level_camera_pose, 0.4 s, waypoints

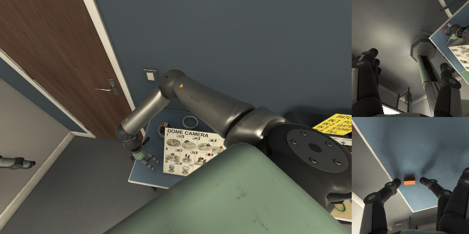R -207 735 256, 0 100 0, 89 0 -46, 40, tips 0 -30 145, 23 102 129, 0 28 146, -23 101 131. L -425 291 48, 0 100 0, 86 0 52, 126, tips 0 76 145, 23 -74 147, 0 -74 147, -23 -74 147. Base. Camera 758, 0 78 62, 100 0 0
R448684314500600500589500454040t500500500i500500500m500500500r500500500 L394573262500600500586500552126t500500500i500500500m500500500r500500500 B500500500

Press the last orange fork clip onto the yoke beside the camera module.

R448684314500600500588500453040r500503497
